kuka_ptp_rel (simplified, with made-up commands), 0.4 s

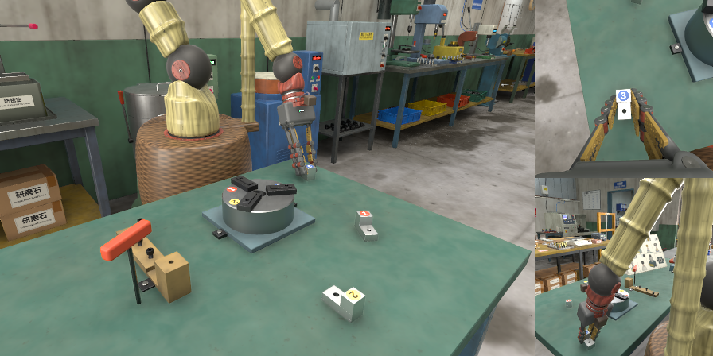R joints -62 -30 65 116 -60 23 -75, 285 278 31, 43 8 -90, 20 -98 0, 26. Torso joints 158. Camera 1087 -90 388, -87 28 -41, 30 96 2

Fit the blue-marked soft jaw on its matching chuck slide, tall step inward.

PTP_REL {A1 1.78, A2 2.78, A3 -7.25, A4 2.81, A5 6.53, A6 0.91, A7 -4.07}
GRIP(16.8)
